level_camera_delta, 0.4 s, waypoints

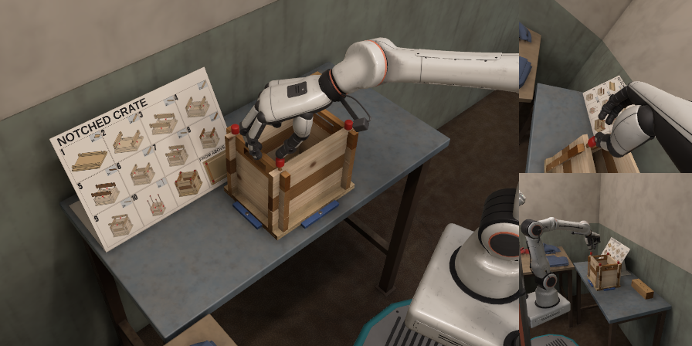R 22 854 893, -23 97 8, -97 -22 -2, 29, tips 21 42 176, 34 92 178, 9 92 178, -14 57 94, -30 55 84. Base. Camera 1925, 0 72 69, 100 0 0

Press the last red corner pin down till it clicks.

R500513499499500499503t501497501i500499500m500501500r500500500l500500500 B499500500
